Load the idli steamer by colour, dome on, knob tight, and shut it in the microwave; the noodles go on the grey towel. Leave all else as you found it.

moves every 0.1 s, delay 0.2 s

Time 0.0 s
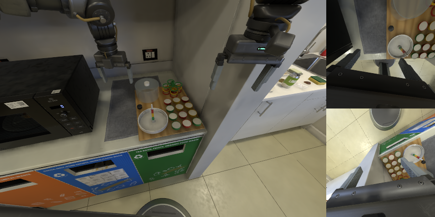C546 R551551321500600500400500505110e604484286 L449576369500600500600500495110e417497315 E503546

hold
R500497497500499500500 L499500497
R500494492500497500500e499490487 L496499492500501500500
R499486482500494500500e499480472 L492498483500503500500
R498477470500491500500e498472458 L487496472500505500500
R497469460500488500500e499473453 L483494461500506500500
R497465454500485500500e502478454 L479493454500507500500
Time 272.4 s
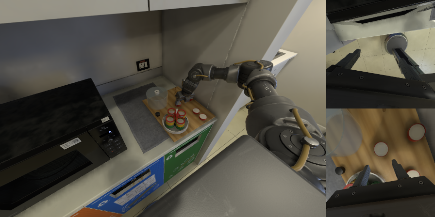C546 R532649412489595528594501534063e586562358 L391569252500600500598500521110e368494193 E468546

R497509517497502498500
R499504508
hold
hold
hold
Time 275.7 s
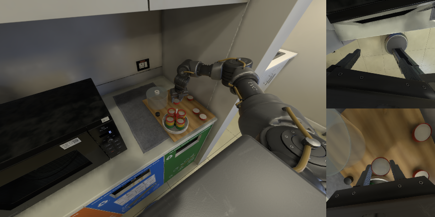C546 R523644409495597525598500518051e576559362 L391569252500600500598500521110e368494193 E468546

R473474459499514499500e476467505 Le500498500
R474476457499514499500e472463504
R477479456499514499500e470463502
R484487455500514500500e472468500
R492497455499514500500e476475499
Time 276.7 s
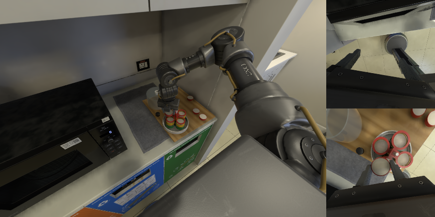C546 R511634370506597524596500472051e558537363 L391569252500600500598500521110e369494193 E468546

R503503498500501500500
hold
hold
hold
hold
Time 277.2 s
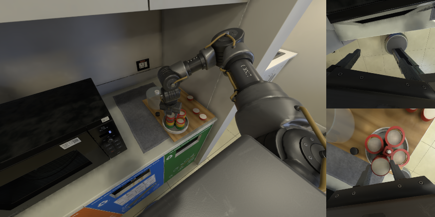C546 R513636369507597523595500470051e558538364 L391568252500600500598500521110e369494193 E468546

hold
R499501501
R498503501
R499506500
R500508500
R500509500
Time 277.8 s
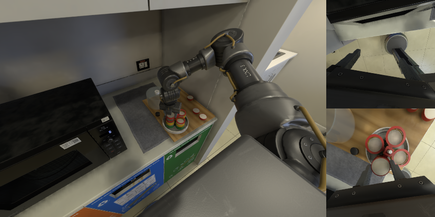C546 R512637369507597523595500470051e558539364 L391568252500600500598500521110e369494193 E468546

R500508500
R500506500
R500504500
R500503499
hold
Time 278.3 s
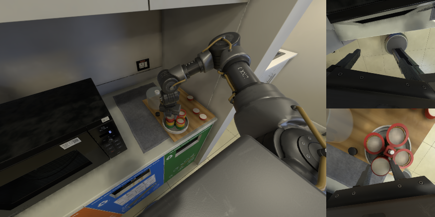C546 R512641369507597523595500470051e557541364 L391568252500600500598500521110e369494193 E468546

R500501500
hold
hold
hold
R500500499500500500511
hold
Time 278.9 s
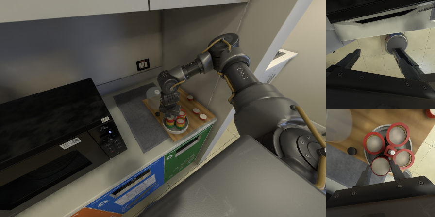C546 R512642369507597523595500470051e557542364 L391568252500600500598500521110e369494193 E468546

hold
hold
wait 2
R500495500
R501489499
R503479494
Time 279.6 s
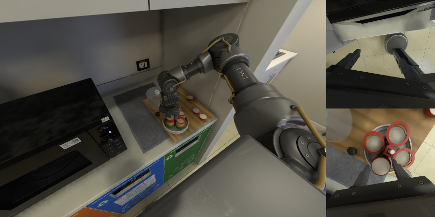C546 R512640369507597523595500470062e557542364 L391568252500600500598500521110e369494193 E468546

R507471489
R513465484e513472494
R522466482e517464491
R532476487e528473490
R541488497e541489490
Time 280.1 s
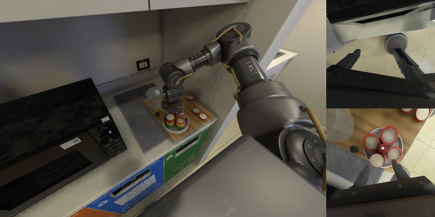C546 R517627363507597523595501470062e563530362 L391569252500600500598500521110e369494193 E468546

R544503511
R543514523
R538524531
R534528536
R531530538
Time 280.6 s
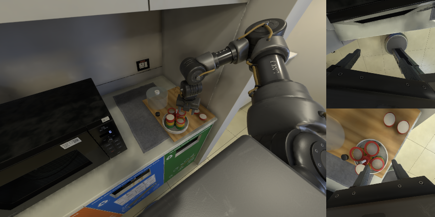C546 R539631371507597523595500470062e585533357 L391568252500600500598500521110e368494193 E468546

R530530539e525528493
R531530539e522531493
R531530538e517527494
R529528536e511522496
R525525532e506519498
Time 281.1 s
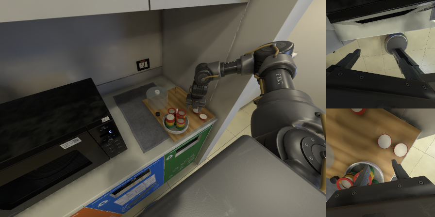C546 R555646391507597522595500470062e598547354 L391568252500600500598500521110e369494193 E468546

R518518524e503515499 Le500502500
R510511515
R504504507
hold
hold
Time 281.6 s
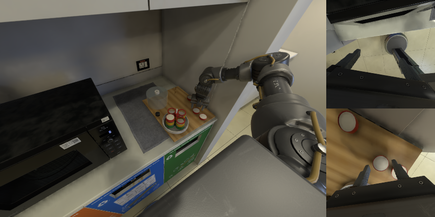C546 R563653400507597523595500470062e599553353 L391568252500600500598500521110e369494193 E468546

hold
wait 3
R500503500
R500507500
R500511500
R499513500
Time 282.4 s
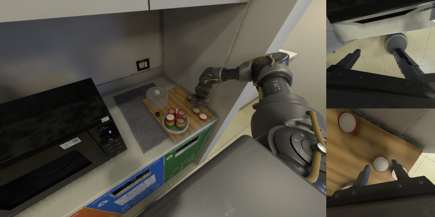C546 R563654400507597523595500470062e599554353 L391568252500600500598500521110e369494193 E468546

R499512500
R500509500
R500505500
R500502500500499500500
hold
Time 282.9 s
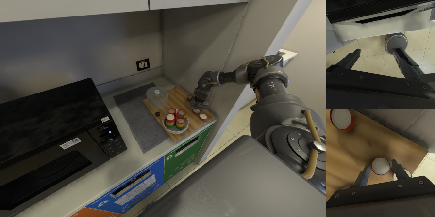C546 R562659400507597523595500470062e597556354 L391568252500600500598500521110e369494193 E468546

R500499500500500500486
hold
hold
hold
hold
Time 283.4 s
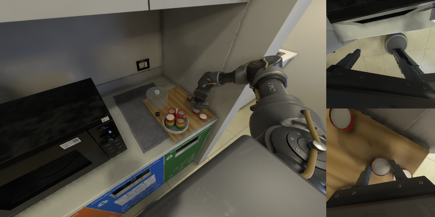C546 R562659400507597523596500471051e597556354 L391568252500600500598500521110e369494193 E468546

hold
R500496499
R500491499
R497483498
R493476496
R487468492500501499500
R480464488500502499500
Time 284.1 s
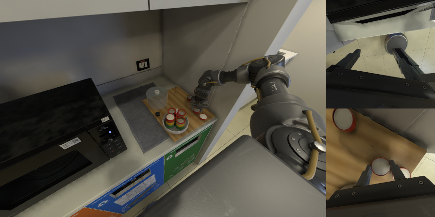C546 R562655399507597523596500471051e599554353 L391568252500600500598500521110e368494193 E468546

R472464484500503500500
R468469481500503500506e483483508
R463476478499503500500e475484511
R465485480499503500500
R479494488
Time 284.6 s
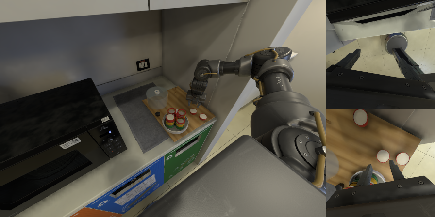C546 R549638392508597524594500467048e593546356 L391569252500600500598500520110e368494193 E468546

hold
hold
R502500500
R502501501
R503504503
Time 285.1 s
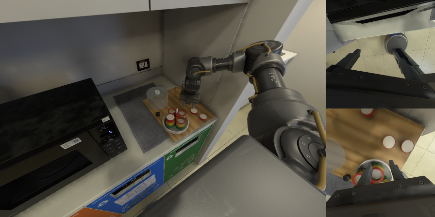C546 R542635388508597523594500465048e589545357 L391569252500600500598500521110e368494193 E468546

R508509506500501500514
R514515510
R521522514
R526527518500501500500
R527527518
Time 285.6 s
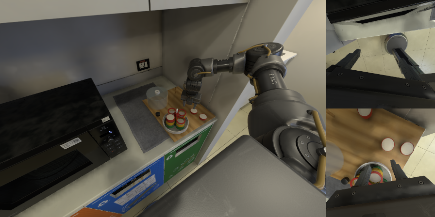C546 R546640391509597522593500464062e592548357 L391569252500600500598500521110e369494193 E468546

R524524516
R517518512
R511512508501501500500
R506506504
R503502502
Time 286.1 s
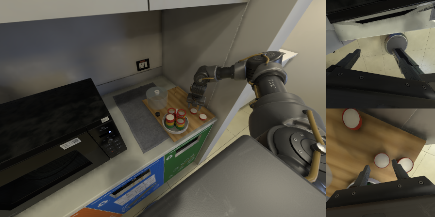C546 R558652399509597522593500463062e595554355 L391569252500600500598500521110e368494193 E468546

hold
R500500500
hold
hold
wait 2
R500503500
